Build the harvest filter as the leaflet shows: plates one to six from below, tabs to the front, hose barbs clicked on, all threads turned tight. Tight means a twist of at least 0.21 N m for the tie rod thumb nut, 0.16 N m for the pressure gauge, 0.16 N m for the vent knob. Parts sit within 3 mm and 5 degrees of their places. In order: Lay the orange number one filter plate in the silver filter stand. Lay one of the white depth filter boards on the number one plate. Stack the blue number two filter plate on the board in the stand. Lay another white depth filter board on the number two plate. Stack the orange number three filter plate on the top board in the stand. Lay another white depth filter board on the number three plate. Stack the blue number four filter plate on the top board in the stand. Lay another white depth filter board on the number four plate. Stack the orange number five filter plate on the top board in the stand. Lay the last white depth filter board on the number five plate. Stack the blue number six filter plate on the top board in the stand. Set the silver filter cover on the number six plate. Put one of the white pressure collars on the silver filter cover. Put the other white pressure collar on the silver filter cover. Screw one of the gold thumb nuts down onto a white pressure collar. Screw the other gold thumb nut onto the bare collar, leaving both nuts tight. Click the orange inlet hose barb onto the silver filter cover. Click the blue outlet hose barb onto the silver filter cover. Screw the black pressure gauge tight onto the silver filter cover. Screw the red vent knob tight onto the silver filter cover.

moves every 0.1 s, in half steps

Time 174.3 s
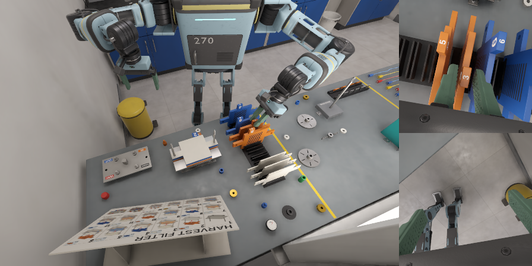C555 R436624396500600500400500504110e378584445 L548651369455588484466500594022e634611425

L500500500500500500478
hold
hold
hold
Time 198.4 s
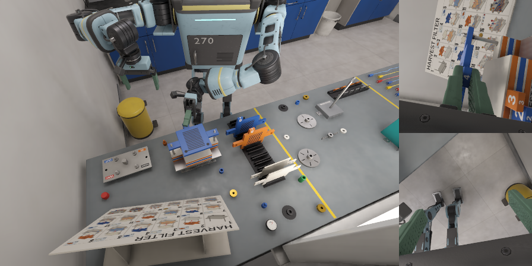C555 R436624396500600500400500504110e378584445 L478644359482507402498600507009e558609402

L502550500
L500540500e490520508
L500528500e490512506
L500520500
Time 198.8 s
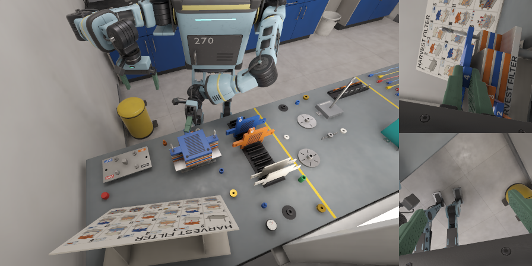C555 R436624396500600500400500504110e378584445 L478653359482507402498600507009e557614404

L500512500
hold
hold
hold
L500500500500500500510
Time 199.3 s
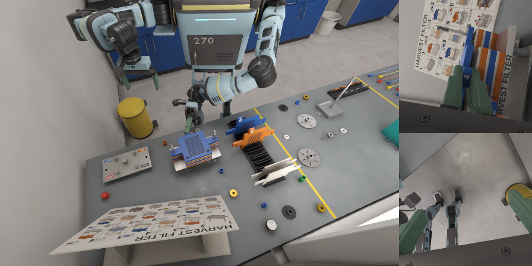C555 R436624396500600500400500504110e378584445 L478655359482507402498600507009e557615404

L500500500500500500506
hold
hold
L496500510
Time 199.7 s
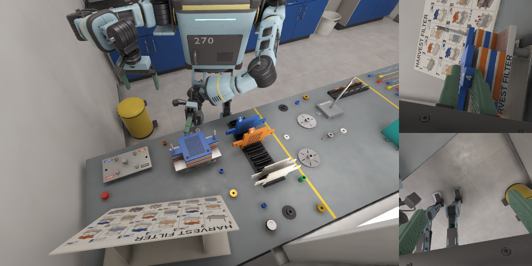C555 R436624396500600500400500504110e378584445 L478655359482507402498600507015e557615404

L491500526
L495494534504500502500
L511482526514500505500
L530470511524498509500
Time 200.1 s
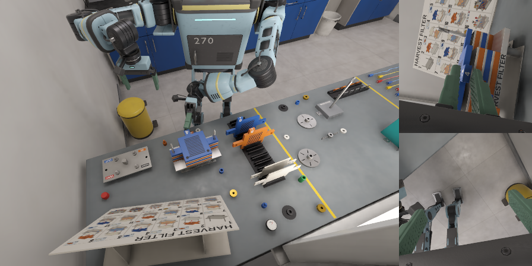C555 R436624396500600500400500504110e378584445 L479653365481511402496599512015e558615404

L546462496530498511500e565460477
L554458490532500511500e575454479
L554458488535500513500e581460486
L554458490535498513500e582464492
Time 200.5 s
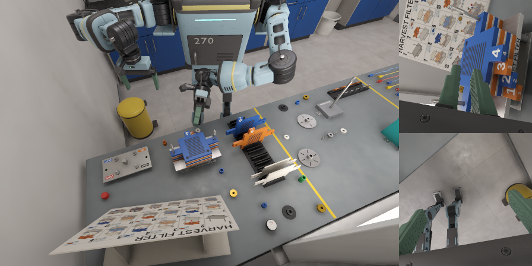C555 R436624396500600500400500504110e378584445 L490645363480534408488592536015e574606400

L556458490534498511500e578464497
L556460488535498513500e580466503
L557462484533498513500e580466509
L563466479533500513500
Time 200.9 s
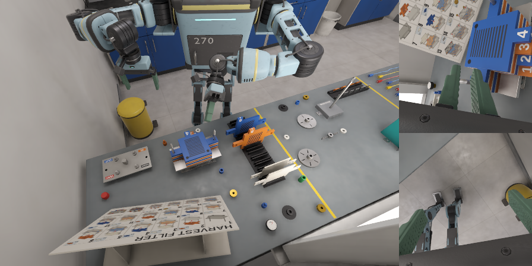C555 R436624396500600500400500504110e378584445 L502636360478554419480579558015e592598400

L569474475535500513500
L575482467535498513500
L580492458534498511500
L584498454534500511500
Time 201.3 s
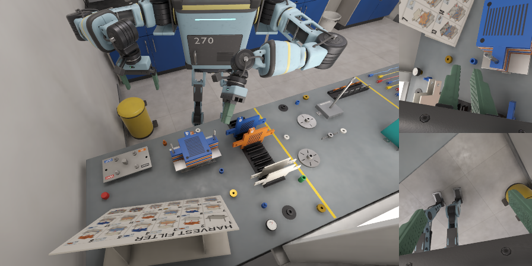C555 R436624396500600500400500504110e378584445 L518631353472571436473559576015e609594405

L586502452532500511500
L588506450530498511500e547492526
L586510450530498511500e535494521
L586508450530500511500
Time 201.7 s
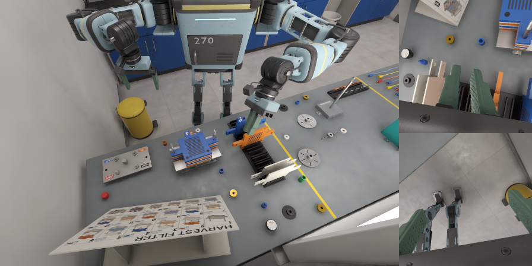C555 R436624396500600500400500504110e378584445 L538632342467582454469536588015e620593411

L586508452530500511500
L586508452530500511500
L584510450530498511500
L574526457526498509500
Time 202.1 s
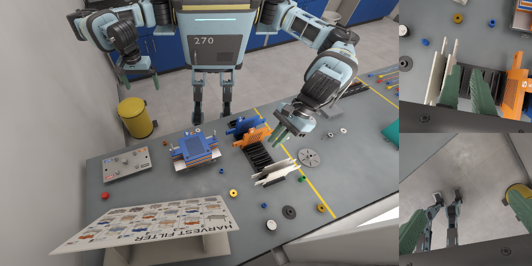C555 R436624396500600500400500504110e378584445 L557634331460588474466512593015e619594410

L559554465520500507500
L539566476514500503500
L518564489
L504544498
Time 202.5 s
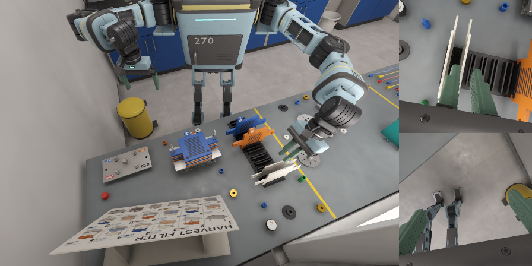C555 R436624396500600500400500504110e378584445 L565647325456589485466500594015e613600408

L502520500
hold
L500500500
hold
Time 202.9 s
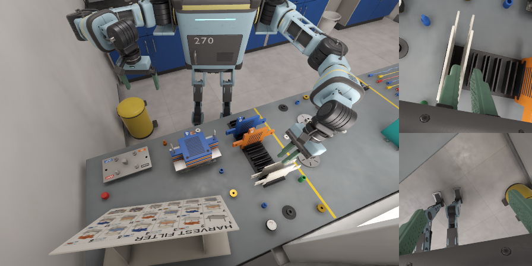C555 R436624396500600500400500504110e378584445 L565649325457589484466500594015e613601408

L500508500
L500520500e498502498
L498530498502500502500
L498530498
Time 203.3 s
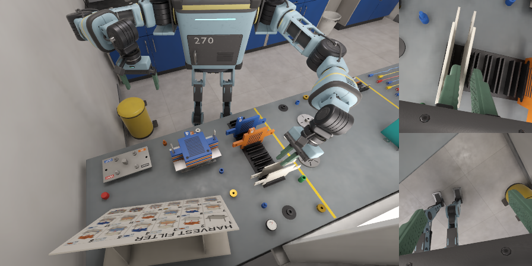C555 R436624396500600500400500504110e378584445 L565654325456589485466499594015e612602408

L500526500500500500500
hold
hold
L500500500
hold
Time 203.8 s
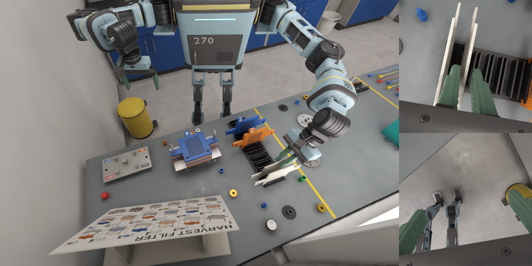C555 R436624396500600500400500504110e378584445 L565656325456589484466500594015e612603408

L500500500500500500485
hold
hold
L500500500
